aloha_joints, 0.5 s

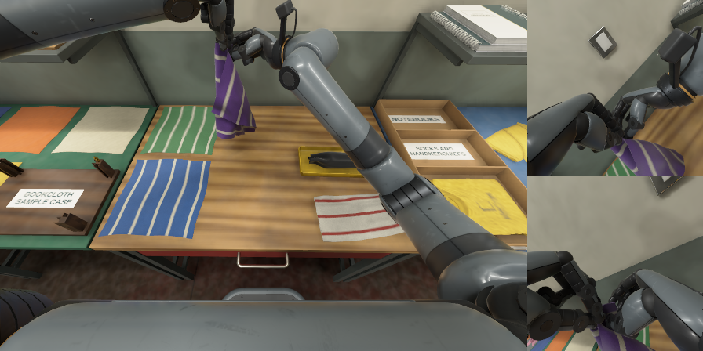R joints 46 25 -29 103 48 -47 83, 649 88 1077, -1 95 -31, 100 1 1, 13, tips 17 32 123, 25 64 125, 6 61 124, -13 40 66. L joints 93 69 -68 116 69 -69 58, 614 84 1116, 18 0 -98, -95 26 -18, 0, tips 15 -42 124, 24 -48 124, 6 -49 125, -14 -43 56. Torso joints 562. Base. Head 0 55. Camera 122 0 1306, 57 0 -82, 0 -100 0
[1.631, 1.206, -1.193, 2.019, 1.211, -1.208, 1.009, 0.00, 0.015, -0.042, 0.124, 0.024, -0.048, 0.124, 0.006, -0.049, 0.125, -0.014, -0.043, 0.056, 0.809, 0.434, -0.513, 1.799, 0.838, -0.818, 1.451, 0.14, 0.017, 0.032, 0.123, 0.025, 0.064, 0.125, 0.006, 0.061, 0.124, -0.013, 0.040, 0.066, 0.562, 0.000, 0.000, 0.000, -0.001, 0.959]

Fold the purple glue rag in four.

[1.631, 1.206, -1.193, 2.019, 1.211, -1.209, 1.010, 0.01, 0.019, -0.063, 0.115, 0.023, -0.037, 0.119, 0.006, -0.040, 0.120, -0.013, -0.042, 0.056, 0.809, 0.435, -0.513, 1.799, 0.838, -0.818, 1.451, 0.12, 0.017, 0.033, 0.124, 0.025, 0.061, 0.124, 0.006, 0.060, 0.125, -0.013, 0.040, 0.066, 0.562, 0.000, 0.000, 0.000, -0.001, 0.959]
